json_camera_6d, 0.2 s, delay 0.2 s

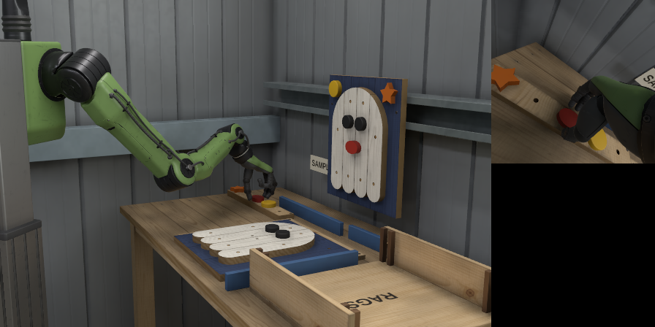R 40 99 1855, 0 98 19, 89 -8 44, 43, tips 15 18 125, 24 75 126, 6 76 125, -10 40 66. Base. Camera 486, 0 -98 -19
{"arm": {"position": [0.040, 0.099, 1.855], "rotation": [-0.447, -0.167, 0.879, 0.895, -0.083, 0.439], "gripper": 0.043, "thumb": [0.015, 0.018, 0.125], "index": [0.024, 0.075, 0.126], "middle": [0.006, 0.076, 0.125], "ring": [-0.010, 0.040, 0.066]}, "base": [0.000, 0.000, 0.000]}

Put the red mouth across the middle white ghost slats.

{"arm": {"position": [0.039, 0.101, 1.856], "rotation": [-0.454, -0.166, 0.876, 0.891, -0.089, 0.445], "gripper": 0.037, "thumb": [0.015, 0.023, 0.124], "index": [0.024, 0.069, 0.126], "middle": [0.006, 0.072, 0.125], "ring": [-0.010, 0.040, 0.066]}, "base": [0.000, 0.000, 0.000]}
